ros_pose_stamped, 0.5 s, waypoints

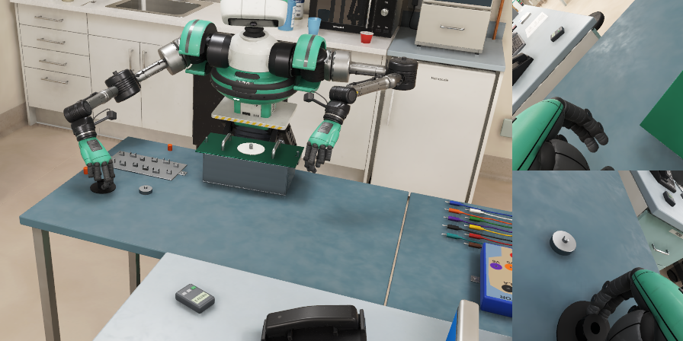R 621 -274 871, 0 0 -100, 52 85 0, 26, tips 15 23 125, 24 64 126, 7 65 126, -9 40 66, -21 39 59. L 449 330 971, 1 1 -100, -96 27 0, 23, tips 15 -28 125, 24 -66 125, 6 -66 126, -10 -40 66, -22 -39 60. Base. Camera 2049 599 1750, -86 -24 -45, -30 95 6
right_pose: {position: {x: 0.6206, y: -0.2743, z: 0.8706}, orientation: {x: 0.272, y: 0.962, z: 0.000, w: 0.001}}
right_gripper: {position: 0.0259}
right_thumb: {thumb_x: 0.0153, thumb_y: 0.0235, thumb_z: 0.1251}
right_index: {index_x: 0.0241, index_y: 0.0642, index_z: 0.1258}
right_middle: {middle_x: 0.0067, middle_y: 0.0646, middle_z: 0.1257}
right_ring: {ring_x: -0.0095, ring_y: 0.0404, ring_z: 0.0657}
right_little: {little_x: -0.0210, little_y: 0.0387, little_z: 0.0594}
left_pose: {position: {x: 0.4495, y: 0.3296, z: 0.9710}, orientation: {x: -0.606, y: 0.796, z: 0.000, w: 0.004}}
left_gripper: {position: 0.0234}
left_thumb: {thumb_x: 0.0153, thumb_y: -0.0277, thumb_z: 0.1246}
left_index: {index_x: 0.0236, index_y: -0.0661, index_z: 0.1250}
left_middle: {middle_x: 0.0065, middle_y: -0.0659, middle_z: 0.1255}
left_ring: {ring_x: -0.0097, ring_y: -0.0405, ring_z: 0.0662}
left_little: {little_x: -0.0215, little_y: -0.0386, little_z: 0.0596}
base: {forward: 0.0000, left: 0.0000, turn_left: 0.000}

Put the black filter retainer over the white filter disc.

right_pose: {position: {x: 0.6109, y: -0.2584, z: 0.9339}, orientation: {x: 0.248, y: 0.969, z: 0.000, w: 0.001}}
right_gripper: {position: 0.0090}
right_thumb: {thumb_x: 0.0162, thumb_y: 0.0426, thumb_z: 0.1201}
right_index: {index_x: 0.0224, index_y: 0.0545, index_z: 0.1230}
right_middle: {middle_x: 0.0060, middle_y: 0.0582, middle_z: 0.1223}
right_ring: {ring_x: -0.0104, ring_y: 0.0403, ring_z: 0.0606}
right_little: {little_x: -0.0202, little_y: 0.0391, little_z: 0.0543}
left_pose: {position: {x: 0.4494, y: 0.3296, z: 0.9711}, orientation: {x: -0.606, y: 0.796, z: 0.000, w: 0.004}}
left_gripper: {position: 0.0232}
left_thumb: {thumb_x: 0.0155, thumb_y: -0.0280, thumb_z: 0.1244}
left_index: {index_x: 0.0236, index_y: -0.0656, index_z: 0.1257}
left_middle: {middle_x: 0.0064, middle_y: -0.0659, middle_z: 0.1256}
left_ring: {ring_x: -0.0098, ring_y: -0.0398, ring_z: 0.0656}
left_little: {little_x: -0.0213, little_y: -0.0386, little_z: 0.0596}
base: {forward: 0.0001, left: 0.0000, turn_left: 0.000}
